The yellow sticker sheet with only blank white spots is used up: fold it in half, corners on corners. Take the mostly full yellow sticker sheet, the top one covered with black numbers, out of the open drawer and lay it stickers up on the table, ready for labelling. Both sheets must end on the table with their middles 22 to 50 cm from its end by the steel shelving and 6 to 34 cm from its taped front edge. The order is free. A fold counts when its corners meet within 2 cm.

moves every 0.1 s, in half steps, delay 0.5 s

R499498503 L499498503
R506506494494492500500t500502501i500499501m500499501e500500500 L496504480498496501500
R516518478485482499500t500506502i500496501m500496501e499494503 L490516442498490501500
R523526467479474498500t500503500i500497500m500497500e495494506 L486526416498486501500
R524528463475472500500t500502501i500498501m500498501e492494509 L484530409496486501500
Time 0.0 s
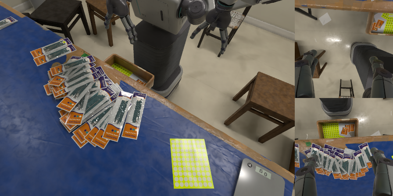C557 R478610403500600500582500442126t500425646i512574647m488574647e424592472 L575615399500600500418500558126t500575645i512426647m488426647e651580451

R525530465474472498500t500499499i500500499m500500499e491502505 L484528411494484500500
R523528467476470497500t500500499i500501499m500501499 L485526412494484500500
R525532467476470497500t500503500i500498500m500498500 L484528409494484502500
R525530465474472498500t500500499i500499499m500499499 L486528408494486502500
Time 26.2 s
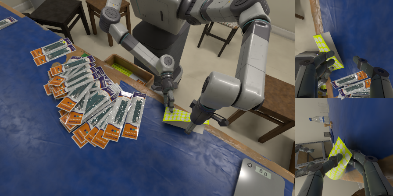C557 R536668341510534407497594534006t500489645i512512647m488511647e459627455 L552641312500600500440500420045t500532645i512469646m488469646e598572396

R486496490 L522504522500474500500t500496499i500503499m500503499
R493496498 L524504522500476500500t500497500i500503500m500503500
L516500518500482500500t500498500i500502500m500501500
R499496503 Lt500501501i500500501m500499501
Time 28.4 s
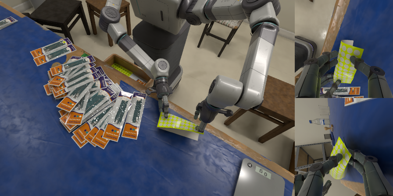C557 R531668334510534407497594534006t500489645i512512647m488511647e459627456 L562656319500600500473500404028t500523645i512478646m488478646e608573400

R499496503 L503534503
L503530503
L503518503
hold
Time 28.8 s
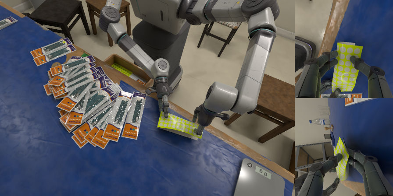C557 R530668334510534407497594534006t500489645i512512647m488511647e459627456 L563663319500600500473500404028t500523645i512478646m488478646e608575399

hold
hold
hold
hold
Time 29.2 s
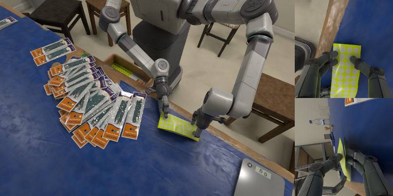C557 R530668334510534407497594534006t500489645i512512647m488512647e459627456 L564670319500600500473500404028t500523645i512478646m488478646e608577397

L502502506
L504510507
L504516505
L501518504
L501516504
L499512504
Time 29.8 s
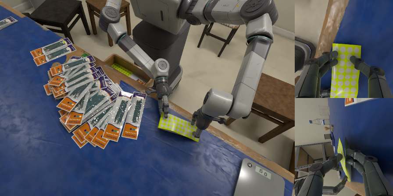C557 R530668334510534407497594534006t500489645i512512647m488512647e459627456 L564671319500600500473500404028t500523645i512478646m488478646e609578397

L499502504
L501496502
L501478502
L499460503
